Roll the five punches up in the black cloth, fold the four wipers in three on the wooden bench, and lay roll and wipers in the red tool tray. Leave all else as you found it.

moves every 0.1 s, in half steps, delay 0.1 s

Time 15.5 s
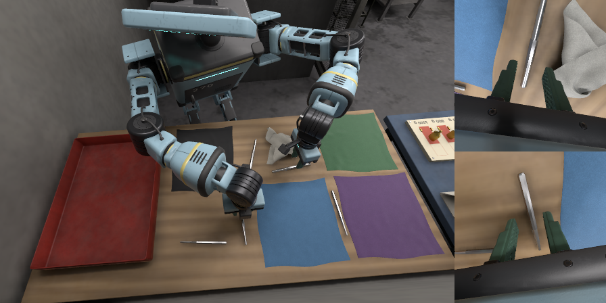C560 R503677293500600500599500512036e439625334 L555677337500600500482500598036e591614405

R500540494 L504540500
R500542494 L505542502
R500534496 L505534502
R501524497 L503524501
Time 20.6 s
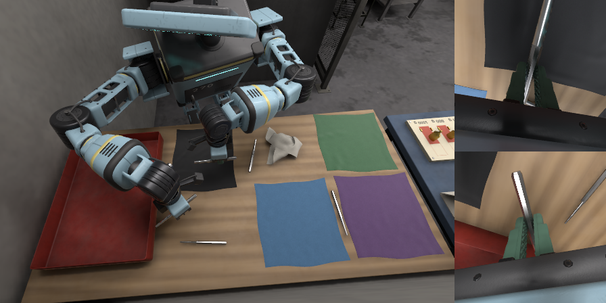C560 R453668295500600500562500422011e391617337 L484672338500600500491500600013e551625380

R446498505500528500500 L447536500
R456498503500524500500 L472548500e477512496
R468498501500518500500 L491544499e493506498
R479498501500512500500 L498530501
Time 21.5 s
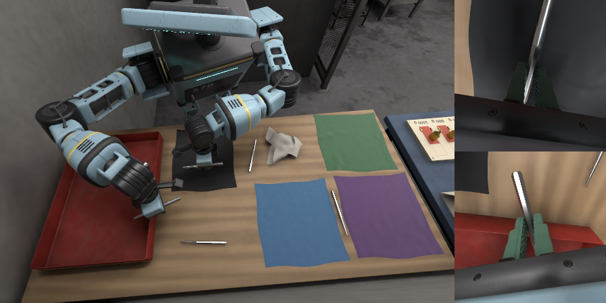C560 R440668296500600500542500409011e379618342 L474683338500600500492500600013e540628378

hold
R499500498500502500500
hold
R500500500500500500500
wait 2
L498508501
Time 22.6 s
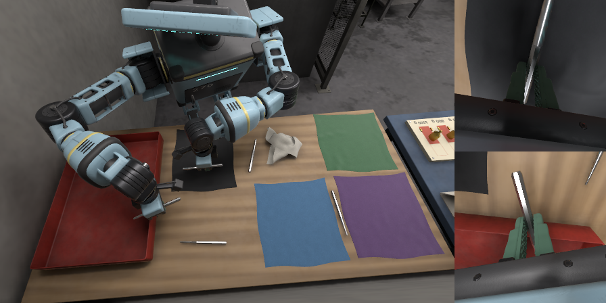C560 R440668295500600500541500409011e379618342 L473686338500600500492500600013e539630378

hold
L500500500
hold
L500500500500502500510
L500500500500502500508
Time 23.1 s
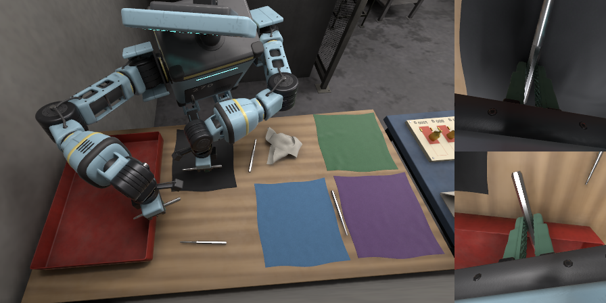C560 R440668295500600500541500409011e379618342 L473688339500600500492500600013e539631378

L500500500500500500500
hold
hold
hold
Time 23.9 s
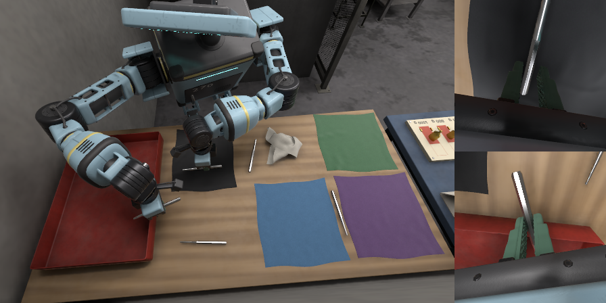C560 R440668295500600500541500409011e379618342 L473681339500600500494500600021e539630378

L525454506500528500500e523478504
L526478507500532500500
L518488502500520500500
hold
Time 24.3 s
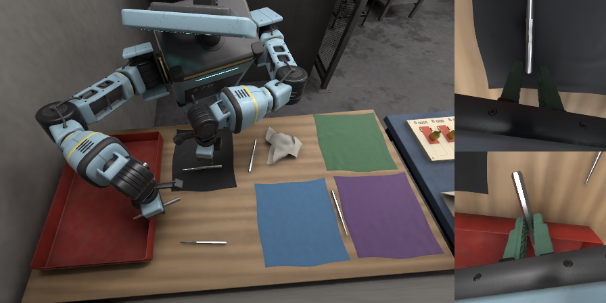C560 R440668295500600500541500409011e379618342 L478672340500600500514500599021e544625379

L500502500
hold
hold
hold
L514500503500516500513
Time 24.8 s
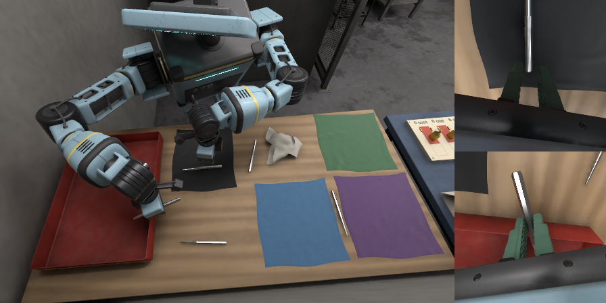C560 R440668295500600500541500409011e379618342 L479673340500600500515500599021e544625379

L527498505500530500500
L532498507500534500500
L532500507500536500500
L532500507500536500500
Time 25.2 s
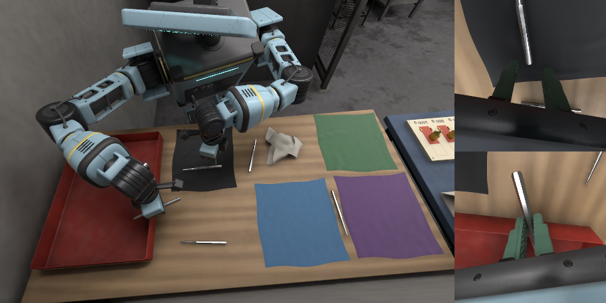C560 R440668295500600500541500409011e379618342 L483672341500600500532500595034e549625380

L532498507500536500500
L532498507500534500500
L530500506500534500500
L530500506499536498500
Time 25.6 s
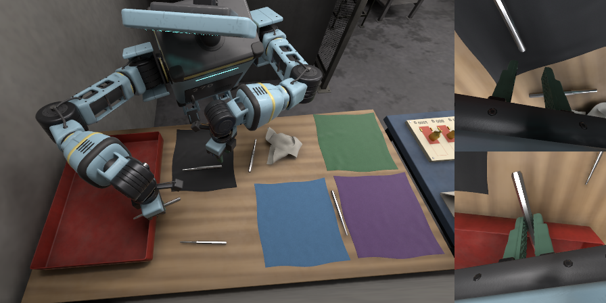C560 R440668295500600500541500409011e379618342 L490672342500600500556500583034e556626381

L532498507499536498500
L532498507500534500500
L532498507500534500500
L532500507500536500500
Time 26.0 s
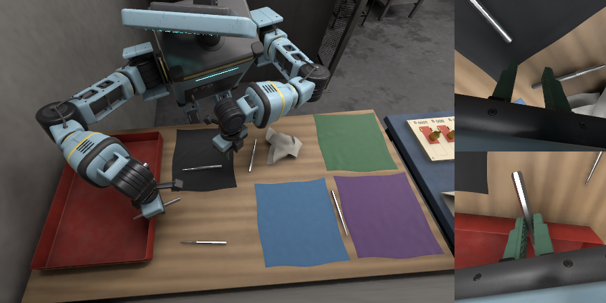C560 R440668295500600500541500409011e379618342 L497672344500600500577500564034e563627383

L531500508500536500500
L530500506502534499500
L532498505502534499500
L532498507500536500500
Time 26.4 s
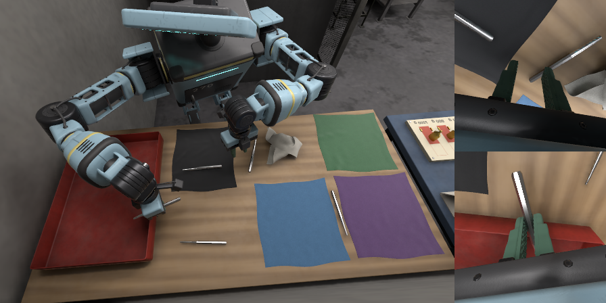C560 R440668295500600500541500409011e379618342 L504672345500600500591500541034e569628386

L531500508500536500500
L530502506500534500500
L527504505499534498500
L525506506499534498500
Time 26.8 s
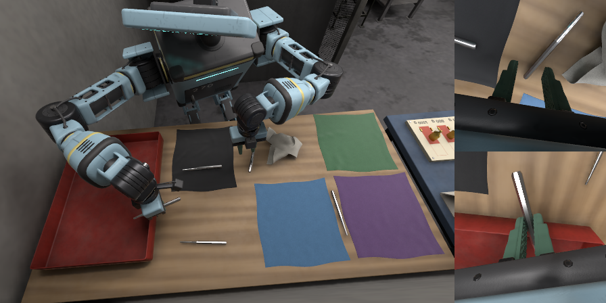C560 R440668295500600500541500409011e379618342 L511672347499600500599501515034e575629389

L521512505500534500500
L513518501500532500500
L504522500500528500500
L503520501500520500500
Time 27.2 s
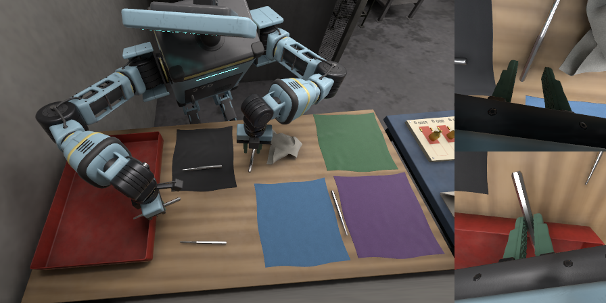C560 R440668295500600500541500409011e379618342 L515674348500600500599500490034e578631390

L500514500500514500500e500500500
L500508500500508500500
hold
hold
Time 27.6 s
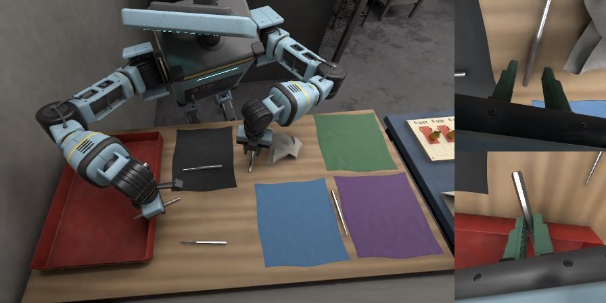C560 R440668295500600500541500409011e379618342 L516678348500600500598500478034e579632391

hold
L502520499
L504542499500502500500
L503550497
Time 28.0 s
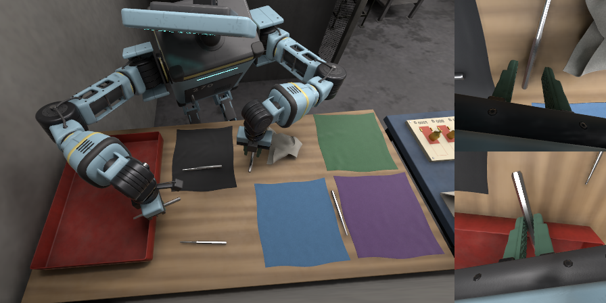C560 R440668295500600500541500409011e379618342 L516681348500600500597500478034e579633391

L501544497
L502528499
hold
hold
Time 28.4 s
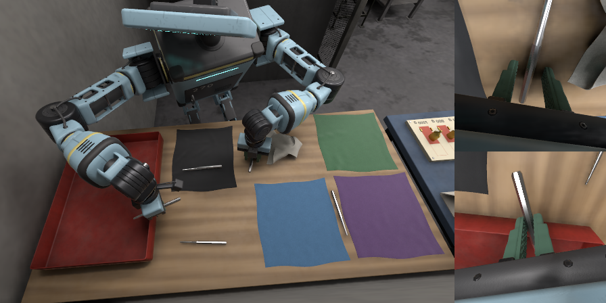C560 R440668295500600500541500409011e379618342 L516688347500600500597500477034e580638391

hold
L500500500500500500466
hold
hold
hold
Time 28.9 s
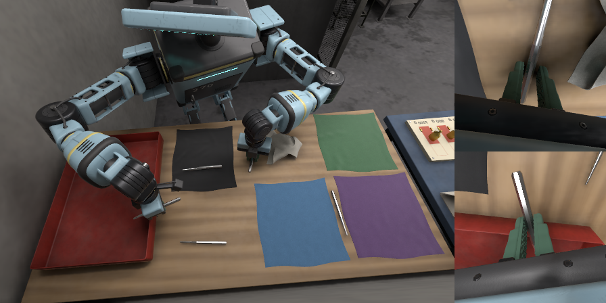C560 R440668295500600500541500409011e379618342 L516688347500600500597500477012e580638391

hold
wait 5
L500476500500498500500
L498452501500494500500
L489440500500484500500
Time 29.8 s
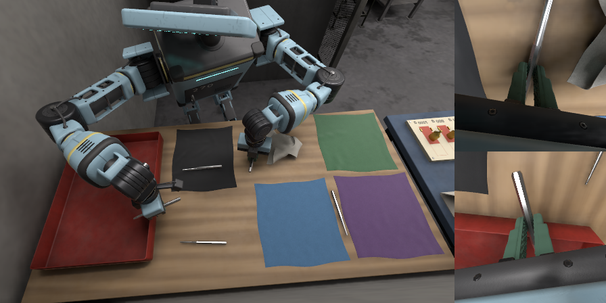C560 R440668295500600500541500409011e379618342 L517687347500600500597500478011e580638391

L481444501500474500500
L476462498500468500500
L473484497500464500500
L470496498500464500500
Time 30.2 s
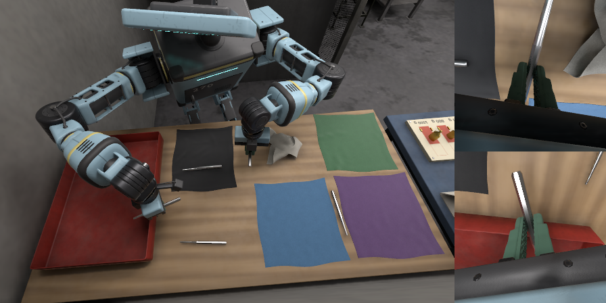C560 R440668295500600500541500409011e379618342 L513676347500600500600500495011e577632389

L470498498500464500500
L470500500500464500500
L470500500501466502500
L471500498501466502500
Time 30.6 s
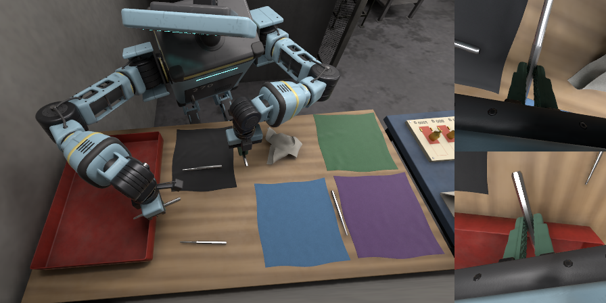C560 R440668295500600500541500409011e379618342 L506675347500600500597500523011e571631387

L470500498500464500500
L470500498500464500500
L470500498500466500500
L471500498500464500500
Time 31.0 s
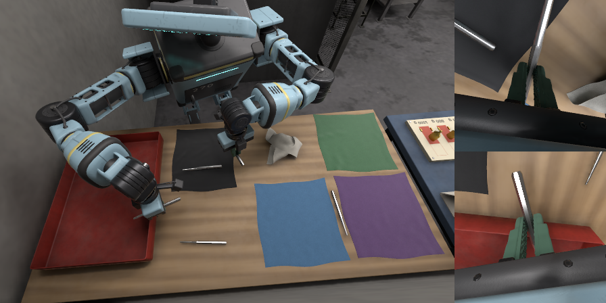C560 R440668295500600500541500409011e379618342 L500675346500600500588500548011e566630384

L470498500500464500500e476488492
L470498500500466500500
L471498498500466500500
L471500498501464502500
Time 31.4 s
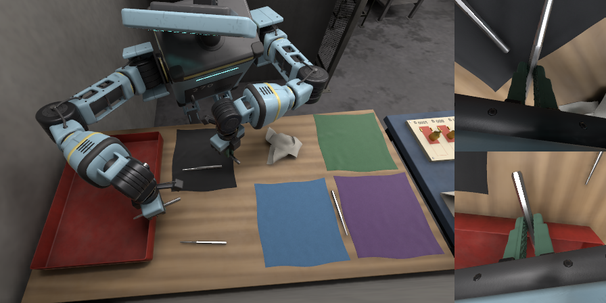C560 R440668295500600500541500409011e379618342 L493675346500600500572500570011e561628382

L470500498499464503500
L470500498500464500500
L470500500500464500500
L470500500500466500500
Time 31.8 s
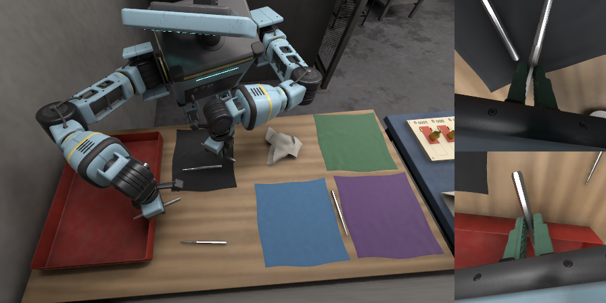C560 R440668295500600500541500409011e379618342 L487675346500600500550500587011e555628381

L471498498500466500500
L470498498500464500500
L470500498500464500500
L470502498500466500500
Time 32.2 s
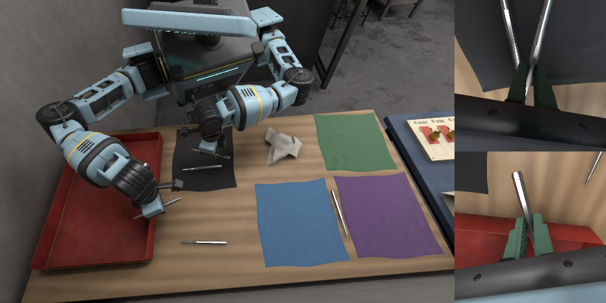C560 R440668295500600500541500409011e379618342 L480675345500600500525500597011e549627379

L472504500498466501500
L476512498498468501500
L478524499501474502500
L487534500501486502500
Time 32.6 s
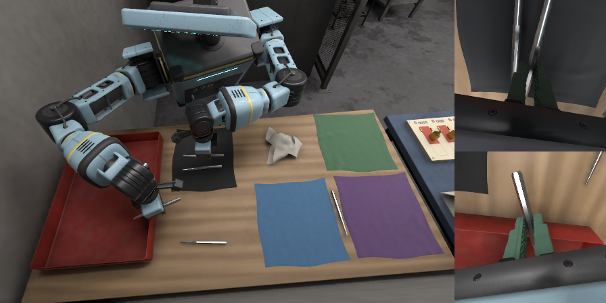C560 R440668295500600500541500409011e379618342 L474677345500600500499500600011e543627379

L496534500500496500500
L500522500
hold
hold
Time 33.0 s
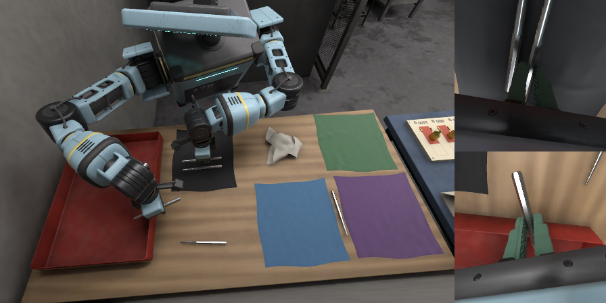C560 R440668295500600500541500409011e379618342 L472683345500600500493500600011e542631378

hold
L500508500
L500516500
L500520500
L500518500
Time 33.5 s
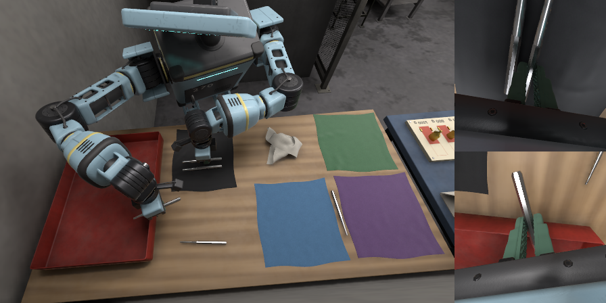C560 R440668295500600500541500409011e379618342 L472685345500600500493500600011e542632378

L500510500
hold
L500500500
hold
L500500500500500500510
